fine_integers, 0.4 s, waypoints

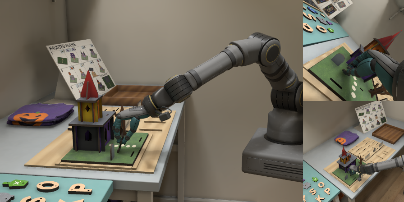R 455 486 58, 29 10 -95, 91 29 30, 0, tips 13 32 105, 18 45 106, 3 45 105. Base. Camera -58 1367 415, 42 -88 -23, -90 -43 -1
45509,48604,5843,17357,23742,3728,32,1256,3236,10499,1813,4530,10562,335,4526,10550,0,0,0

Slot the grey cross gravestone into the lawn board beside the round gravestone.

46117,48768,5627,17236,23600,3947,0,1360,3874,10253,1698,4160,10424,350,4269,10437,-2,-12,0
